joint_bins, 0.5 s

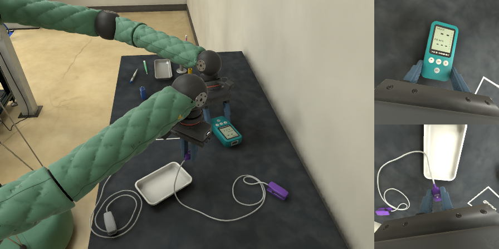R joints 66 45 -59 88 71 -102 -15, 879 -350 932, 1 0 -100, -77 64 -1, 19. L joints 76 9 -78 58 85 -64 -27, 1005 -144 870, 15 -44 -88, -94 -33 0, 65. Torso joints 650. Camera 817 -920 1520, 7 76 -64, 100 -9 0

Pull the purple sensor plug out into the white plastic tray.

113 149 135 156 134 131 194 0 128 128 128 127 128 128 127 126 127
